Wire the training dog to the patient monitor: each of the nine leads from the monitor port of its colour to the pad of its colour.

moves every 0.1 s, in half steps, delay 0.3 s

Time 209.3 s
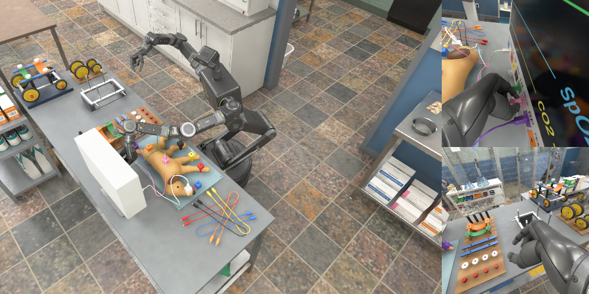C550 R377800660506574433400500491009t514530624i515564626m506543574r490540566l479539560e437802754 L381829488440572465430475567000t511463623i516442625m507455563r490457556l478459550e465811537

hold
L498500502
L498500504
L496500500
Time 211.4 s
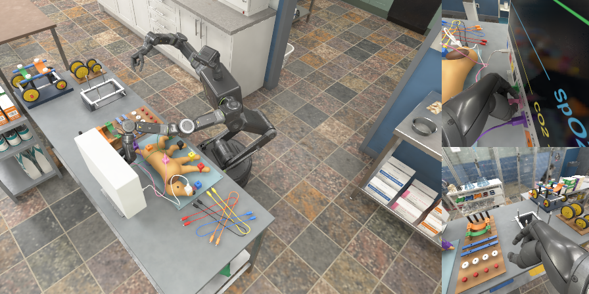C550 R378800661506574433400500491009t514530624i515564626m506543574r490540566l479539560e437802754 L380828487440572465430475567000t506461621i516442625m507455563r490457556l478459550e463809541

L510500507500500500500t511483494i504523490
L517498511t510484495i503522491e520510473
L519496515i502521491
L519494517t506490497i501514495
L517496513t505491497i500511496
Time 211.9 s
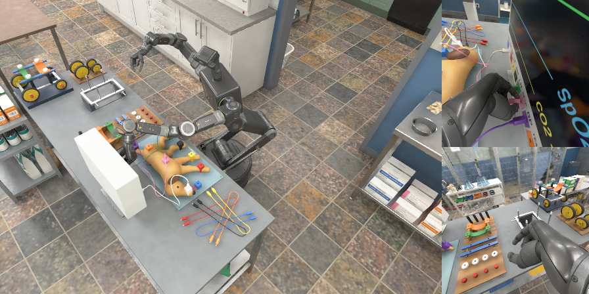C550 R377800660506574433400500491009t514530624i515564626m506543574r490540566l479539560e437802754 L380828488441572465430475566000t508462622i518442625m507455563r490457556l478459550e464810538

L510498505t505494499i499507498
hold
hold
Lt503492498
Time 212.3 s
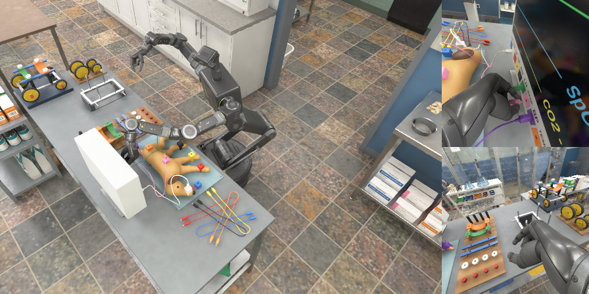C550 R377800661506574433400500491009t514530624i515564626m506543574r490540566l479539560e437802754 L383828490440572465430475567000t509464623i516442625m507455563r490457556l478459550e467812534

hold
L502498500496498498500
L502498502488496493500
L500498504481496489500
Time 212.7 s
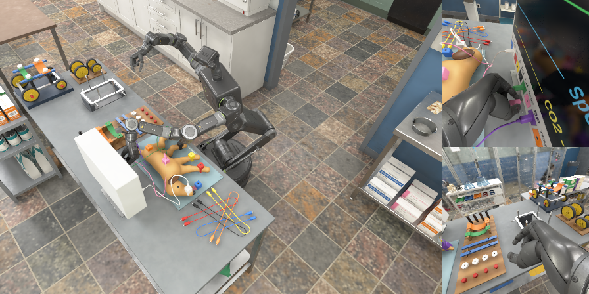C550 R377800660506574433400500491009t514530624i515564626m506543574r490540566l479539560e437802754 L383828490441572465430475567001t510465623i516442626m507455562r490457556l478459550e468812534

L500498504477494487500
L500500504477494487500
L500500504477494487500
L502500504483496491500
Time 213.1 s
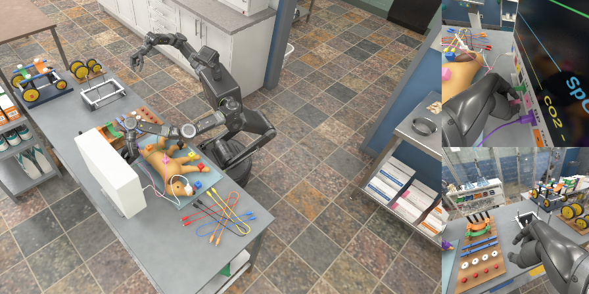C550 R377800660506574433400500491009t514530624i515564626m506543574r490540566l479539560e437802754 L383828490445572457427485567001t510465623i516442626m507455562r490457556l478459550e466812536

hold
L504498500498498498500
hold
hold
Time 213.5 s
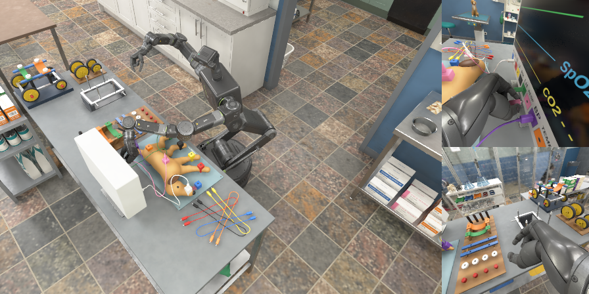C550 R377800660506574433400500491009t514530624i515564626m506543574r490540566l479539560e437802754 L383828491452569446424499565001t510465623i516442626m507455562r490457556l478459550e463813540

hold
L500498496502504500500
L497500492504508498500t502493498i502508497
L495500490
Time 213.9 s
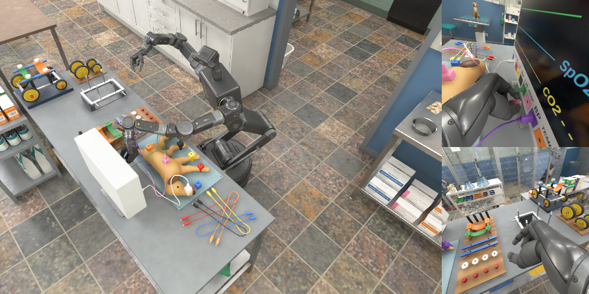C550 R377800660506574433400500491009t514530624i515564626m506543574r490540566l479539560e437802754 L383828491453569445424500565001t510465623i516442626m507455562r490457556l478459550e462812541

L493498490
L493496492
L493496490
L493500492
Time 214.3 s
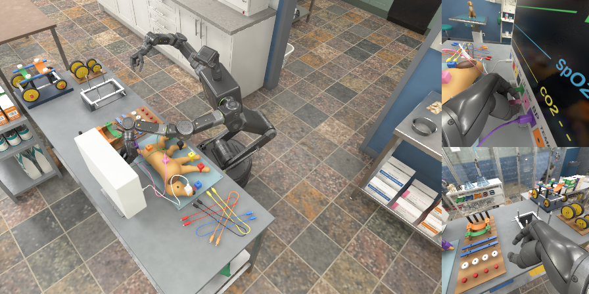C550 R377800660506574433400500491009t514530624i515564626m506543574r490540566l479539560e437802754 L382829490452571448426500568001t509465623i517442625m507455563r490457556l478459550e462812541

L494500494
L496502496t503491497i501509497
Lt502489497i501512496
Lt508489497i502515495
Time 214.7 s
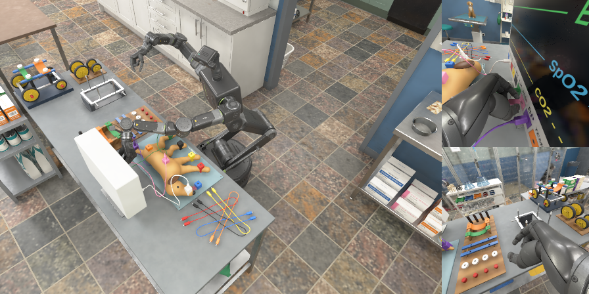C550 R377800660506574433400500491009t514530624i515564626m506543574r490540566l479539560e437802754 L380828488452571448426500567000t508464623i517442625m507455563r490457556l478459550e460810545

Lt508487497i502517494
Lt509485495i503519492
Lt508483495i503520492
Lt508483494
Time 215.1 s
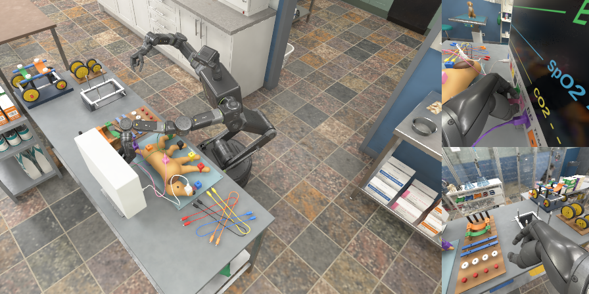C550 R377800660506574433400500491009t514530624i515564626m506543574r490540566l479539560e437801754 L380828488452570448426500567000t508463623i517442625m507455563r490457556l478459550e459809546

hold
hold
L504500502
L508498505
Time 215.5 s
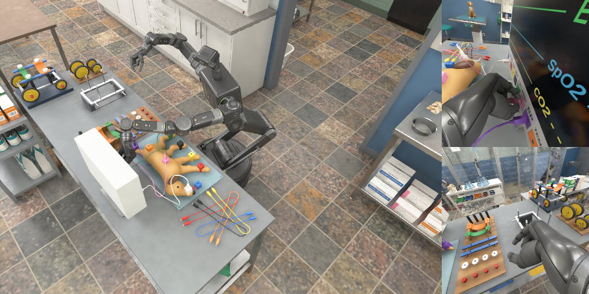C550 R377800660506574433400500491009t514530624i515564626m506543574r490540566l479539560e437801754 L380828488452571448426500567000t509463623i520443625m507455563r490457556l478459550e459810546

L513498509
L515496513
L515496511
L514498507t507489497i498514495
